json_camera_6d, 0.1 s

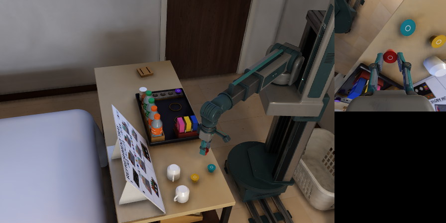R 174 172 1573, -4 75 66, -51 55 -66, 36. Base. Camera 1225, 4 -75 -66
{"arm": {"position": [0.174, 0.172, 1.573], "rotation": [0.857, 0.361, -0.367, -0.514, 0.550, -0.659], "gripper": 0.036}, "base": [0.000, 0.000, 0.000]}

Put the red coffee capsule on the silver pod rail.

{"arm": {"position": [0.165, 0.106, 1.563], "rotation": [0.870, 0.347, -0.350, -0.491, 0.559, -0.668], "gripper": 0.034}, "base": [0.000, 0.000, 0.000]}
